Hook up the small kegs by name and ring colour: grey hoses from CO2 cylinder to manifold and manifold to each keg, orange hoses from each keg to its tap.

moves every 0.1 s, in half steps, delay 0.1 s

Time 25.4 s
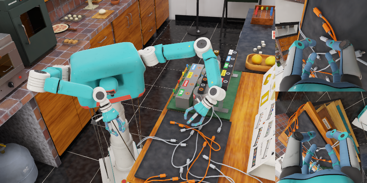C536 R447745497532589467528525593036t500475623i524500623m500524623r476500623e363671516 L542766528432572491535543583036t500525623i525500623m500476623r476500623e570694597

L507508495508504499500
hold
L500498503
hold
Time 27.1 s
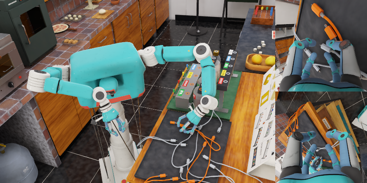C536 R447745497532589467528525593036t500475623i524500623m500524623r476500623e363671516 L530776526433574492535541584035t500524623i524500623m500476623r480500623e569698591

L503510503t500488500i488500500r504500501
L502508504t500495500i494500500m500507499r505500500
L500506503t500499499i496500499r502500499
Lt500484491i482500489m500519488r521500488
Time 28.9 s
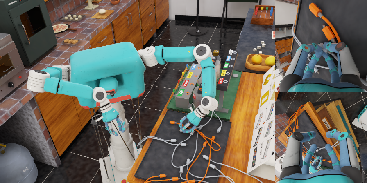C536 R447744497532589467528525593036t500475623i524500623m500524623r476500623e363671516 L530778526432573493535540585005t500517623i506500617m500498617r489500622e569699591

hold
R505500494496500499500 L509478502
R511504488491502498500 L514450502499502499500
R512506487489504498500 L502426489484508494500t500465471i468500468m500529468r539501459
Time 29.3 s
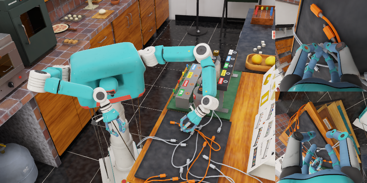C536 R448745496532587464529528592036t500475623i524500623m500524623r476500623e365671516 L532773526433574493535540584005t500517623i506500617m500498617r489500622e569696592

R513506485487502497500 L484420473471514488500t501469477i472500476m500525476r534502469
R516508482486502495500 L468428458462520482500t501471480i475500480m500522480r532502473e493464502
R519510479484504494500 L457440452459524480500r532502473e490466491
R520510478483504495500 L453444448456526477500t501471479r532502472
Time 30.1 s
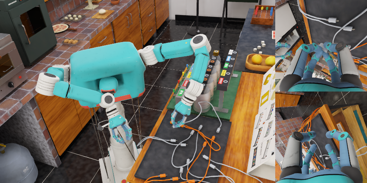C536 R456750486535575443535546582036t500475623i524500623m500524623r476500623e374676514 L516747505452582468575557533006t500517623i506500618m500498617r489500622e564682588

R512506487490502496500e518508500 L456452456467524474500t501470479r532503473
R511502491491502498500e516506500 L467460465475520477500t501470479r532503473
R508500494491502498500e511508499 L477470474483514483500t501470479r532503473
R504500496 L488482487490506491500t501470479r532503473
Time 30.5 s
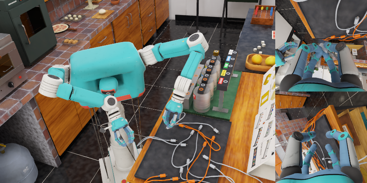C536 R458751483535570438537550578036t500475623i524500623m500524623r476500623e377678514 L508739496461582459588547510006t500517623i506500618m500498617r489500622e559677583

Lt501470479r532503473
L500498503500500500500t501470479r532503473
Lt501470479r532504473
Lt501470479r532504473
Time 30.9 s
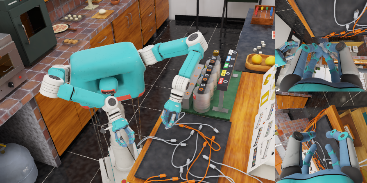C536 R459751483535569437538551577036t500475623i524500623m500524623r476500623e377678514 L508738496461582458588546509006t500517623i506500618m500498617r489500622e558677583

Lt501470479r532504473
Lt501470478r532504473
Lt501470478r532504473
Lt501470478r532504473
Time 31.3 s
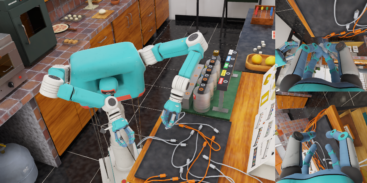C536 R459751483535569437538551578036t500475623i524500623m500524623r476500623e377678514 L508738496461582458588546509006t500517623i506500618m500498617r489500622e558677582

Lt501470478r532504473 B500500502
Lt501470478r532504473 B498500513
Lt501470478r531505473 B495500532
R502496507 L502496507t501470478r531505473 B492500548
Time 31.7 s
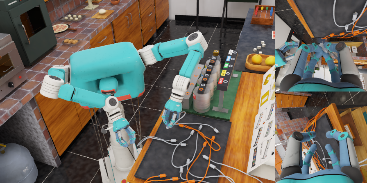C536 R461751483537570438536551579036t500475623i524500623m500524623r476500623e378678514 L510739498462582457588546512006t500517623i506500618m500498617r489500622e558677584

Lt501470478r531505474 B491502554
R501498501 L500498503t501470478r531505474 B492504553
Lt501470478r531505474 B493506546
Lt501470478r531505474 B496507531
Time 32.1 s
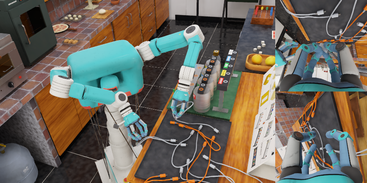C536 R478751494546569445523551583036t500475623i524500623m500524623r476500623e392679511 L524739516469582452585546525006t500517623i506500618m500498617r489500622e558677610

Lt501470478r531505474
R496496502 L496496499t501470478r531505474
Lt501470478r531505475
Lt501469478r531505475
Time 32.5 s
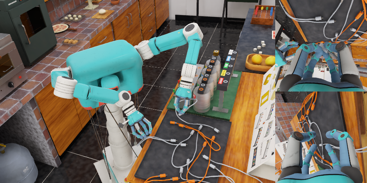C536 R481751496547570446521551584036t500475623i524500623m500524623r476500623e395678510 L526739519471582451584546527006t500517623i506500618m500498617r489500622e558677614

L500496503t501469478r531505475
Lt501469477i474500479r531505475
R500498500 Lt501469477r531505475
Lt501469477r530505475
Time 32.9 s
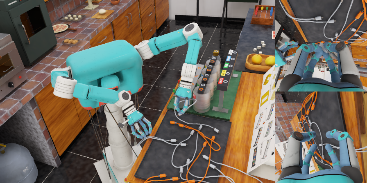C536 R481751496547569446521551584036t500475623i524500623m500524623r476500623e395678510 L526738519471582451584546527005t500517623i506500618m500498617r489500622e558677614

Lt501469477r530506475
Lt501469477r530506475
Lt501469477r530506475 B500500500
Lt501469477r530506475
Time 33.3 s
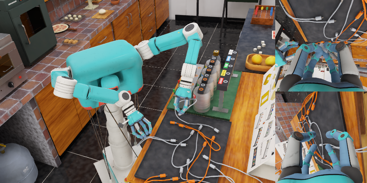C536 R481751496547569446521551584036t500475623i524500623m500524623r476500623e395678510 L526738519471582451584546527005t500517623i506500618m500498617r489500622e558677614

Lt501469477r530506476
Lt502469477r530506476
Lt502469477r530506476
Lt502469477r530506476
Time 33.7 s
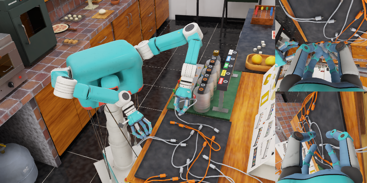C536 R481751496548569446521551584036t500475623i524500623m500524623r476500623e395678510 L526738519471582451584546527005t500517623i506500618m500498617r489500622e558677614

Lt502469477r530506476
Lt502469477r530506476
L499496501t502469477r530506476
R497496500501498501500 L490480496495506493500t502469477r530506476
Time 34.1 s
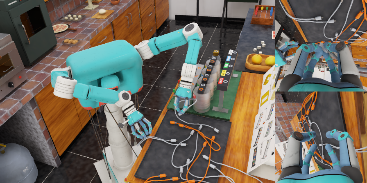C536 R481751496547569446521551584036t500475623i524500623m500524623r476500623e395678510 L526738519471582451584546527005t500517623i506500618m500498617r489500622e558677614

R494494500502496504500 L478460489489514485500t502469477r529506476
R491492498502494504500 L468442482486522477500t502469477r529506477
R491494498502492504500 L462430477481528470500t502469477r529507477
R491494498503492505500 L459420474480532466500t502469477r529507477
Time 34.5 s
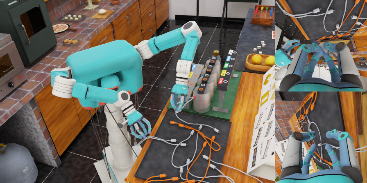C536 R479751495548572449516550585036t500475623i524500623m500524623r476500623e393677509 L520727515476581446594533509005t500517623i506500618m500498617r489500622e555671612

R490492499503492505500 L456418474481532464500t502469477r529507477
R489492498503490505500 L454416473481532464500t502468475i473500477m500524477r531506475
R489494498503488505500 L454416473482530463500t502465471i470500471m500527472r535506469
R488494495503488505500 L456418474485530463500t502463468i467500466m500530466r537505463
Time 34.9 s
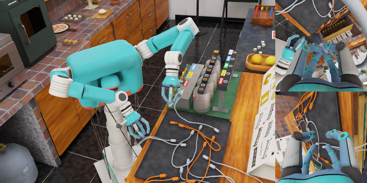C536 R477750494548575455507548587036t500475623i524500623m500524623r476500623e389676509 L511710508484578440598506482005t500517623i506500618m500498617r489500622e548664607

R487492497505488507500 L456418474486530461500t502463467i466500463m500531463r539505460
R487490497505486507500 L457418473485530460500t502463467m500531464r538505461e455462476
R489490498504484504500 L456418474486530461500t502463467r538505461
R489490498503484503500 L459412477489526464500t500464469i466500464r540500453
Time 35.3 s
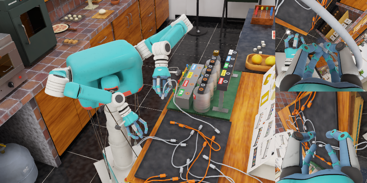C536 R475749494549579462495545589036t500475623i524500623m500524623r476500623e385674508 L502692502493575434588474461005t500517623i506500618m500498617r489500622e539656602

R487492497504484501500 L466406481491520471500
R487492497503484500500e479494497 L480410490495512482500
R490490496503484500500 L491418498
R490490496501484499500 L499428501500502497500
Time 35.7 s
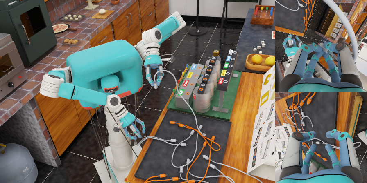C536 R473748493552580470485544589036t500475623i524500623m500524623r476500623e381673507 L497675499497573432579460453005t500517623i506500618m500498617r489500622e532652599

R490492496503484497500 L501438501
R490492494501484496500 L499446501
R491490492500486494500 L500452503
R491490495500486494500 L499458504
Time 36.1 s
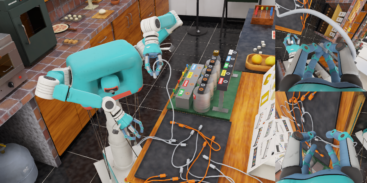C536 R471746491558578478475543587036t500475623i524500623m500524623r476500623e374674506 L497662499497573432578460453005t500517623i506500617m500498617r489500622e526649597

R491492495498486493500 L499464504
R491492492498488493500 L499468501
R493492493498490493500 L499470501
R494492492497490492500 L500472503
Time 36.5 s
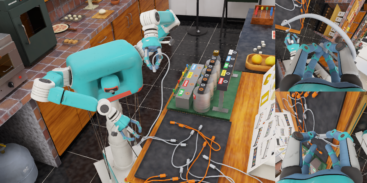C536 R469745490563575482470545584036t500475623i524500623m500524623r476500623e370676505 L497655499497573432578459453005t500517623i506500617m500499617r490500622e523648596

R493494493495490493500 L500474503
R494492495497492495500 L499476501
R496494496498494493500 L499478501
R495494493498494493500 L500480503
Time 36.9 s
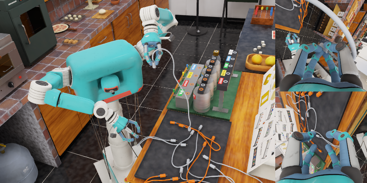C536 R468744488569571485466549580036t500475623i524500623m500524623r476500623e365678503 L497650499497573432578459453005t500517623i506500617m500499617r490500622e520646595

R496494496498496496500 L497482503
R497494497497498497500 L497488503
R499496501499498499500
hold
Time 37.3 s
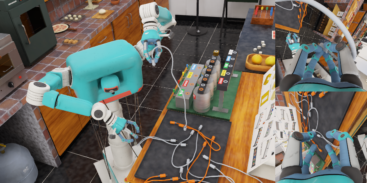C536 R468743487571569486465551579036t500475623i524500623m500524623r476500623e364679503 L497648499497573432578459453005t500517623i506500617m500499617r490500622e518646594

hold
hold
R499498501
hold
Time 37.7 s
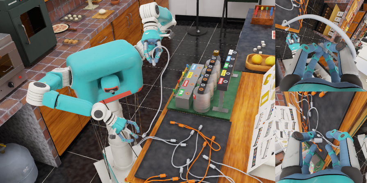C536 R468743487571569486465551579036t500475623i524500623m500524623r476500623e364679503 L497648499497573432578459453005t500517623i506500617m500499617r490500622e518646594

hold
L499496501
hold
hold
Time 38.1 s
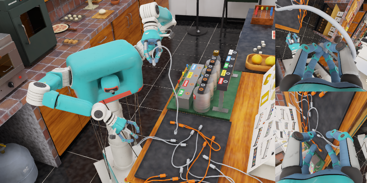C536 R468743487571569486465551579036t500475623i524500623m500524623r476500623e364679503 L497648499497573432578459453005t500517623i506500617m500499617r490500622e518646594

hold
hold
hold
hold
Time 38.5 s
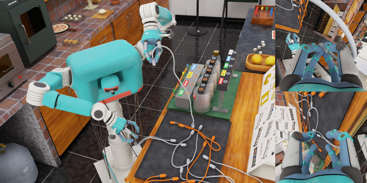C536 R468743487571569486465551579036t500475623i524500623m500524623r476500623e364679503 L497648499497573432578459453005t500517623i506500617m500499617r490500622e518646594

hold
hold
hold
hold
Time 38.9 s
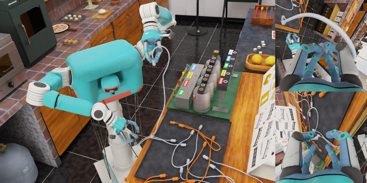C536 R468743487571569486465551579036t500475623i524500623m500524623r476500623e364679503 L497648499497573432578459453005t500517623i506500617m500499617r490500622e518646594

hold
hold
hold
hold
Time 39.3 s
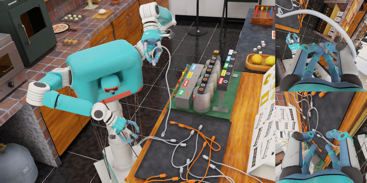C536 R468743487571569486465551579036t500475623i524500623m500524623r476500623e364679503 L497648499497573432578459453005t500517623i506500617m500499617r490500622e518646594

hold
hold
hold
hold
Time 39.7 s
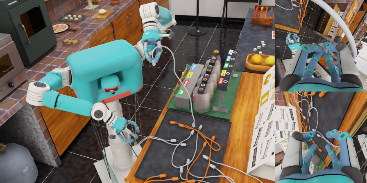C536 R468743487571569486465551579036t500475623i524500623m500524623r476500623e364679503 L497648499497573432578459453005t500517623i506500617m500499617r490500622e518646594

hold
hold
hold
hold
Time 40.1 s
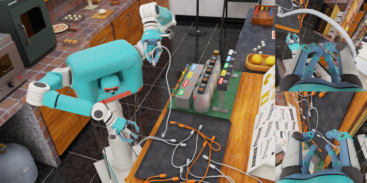C536 R468743487571569486465551579036t500475623i524500623m500524623r476500623e364679503 L497648499497573432578459453005t500517623i506500617m500499617r490500622e518646594

hold
hold
hold
hold
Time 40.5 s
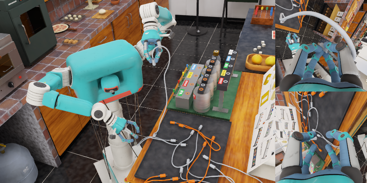C536 R468743487571569486465551579036t500475623i524500623m500524623r476500623e364679503 L497648499497573432578459453005t500517623i506500617m500499617r490500622e518646594

hold
hold
hold
hold
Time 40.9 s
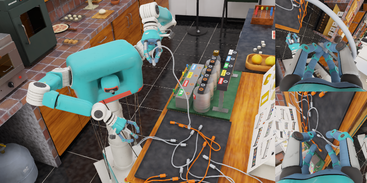C536 R468743487571569486465551579036t500475623i524500623m500524623r476500623e364679503 L497648499497573432578459453005t500517623i506500617m500499617r490500622e518646594

hold
hold
hold
hold
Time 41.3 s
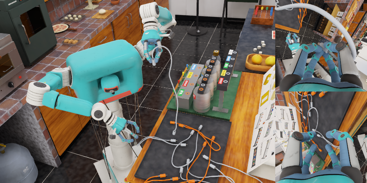C536 R468743487571569486465551579036t500475623i524500623m500524623r476500623e364679503 L497648499497573432578459453005t500517623i506500617m500499617r490500622e518646594

hold
hold
hold
hold
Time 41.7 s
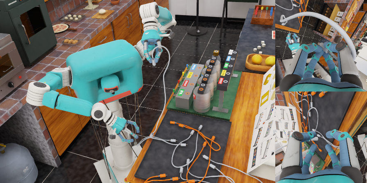C536 R468743487571569486465551579036t500475623i524500623m500524623r476500623e364679503 L497648499497573432578459453005t500517623i506500617m500499617r490500622e518646594

hold
hold
hold
hold
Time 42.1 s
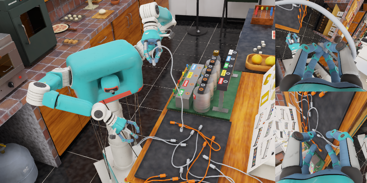C536 R468743487571569486465551579036t500475623i524500623m500524623r476500623e364679503 L497648499497573432578459453005t500517623i506500617m500499617r490500622e518646594

hold
hold
hold
hold
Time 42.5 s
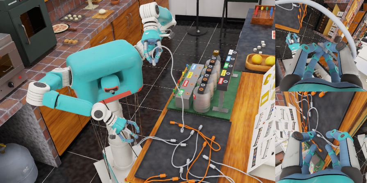C536 R468743487571569486465551579036t500475623i524500623m500524623r476500623e364679503 L497648499497573432578459453005t500517623i506500617m500499617r490500622e518646594

hold
hold
hold
hold
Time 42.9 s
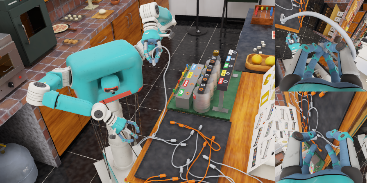C536 R468743487571569486465551579036t500475623i524500623m500524623r476500623e364679503 L497648499497573432578459453005t500517623i506500617m500499617r490500622e518646594

hold
hold
L500498503
L500502503
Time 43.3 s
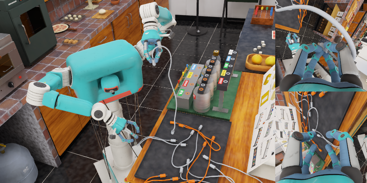C536 R468743487571569486465551579036t500475623i524500623m500524623r476500623e364679503 L497648499497573432578459453005t500517623i506500617m500499617r490500622e518646594

L499506501
L499510501
L497512503
L497512503
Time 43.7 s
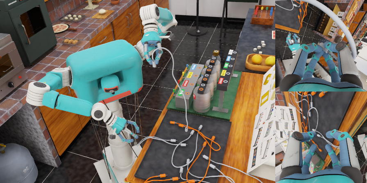C536 R468743487571569486465551579036t500475623i524500623m500524623r476500623e364679503 L497651498497573432578459453005t500517623i506500617m500499617r490500622e520647595

L500512503
L500510503
L497508503
L497504503
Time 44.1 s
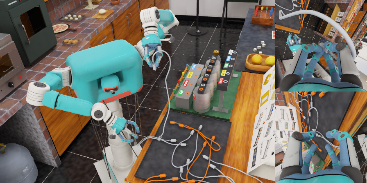C536 R468743487571569486465551579036t500475623i524500623m500524623r476500623e364679503 L497654499497573432578459453005t500517623i506500617m500499617r490500622e522647596

hold
hold
hold
hold
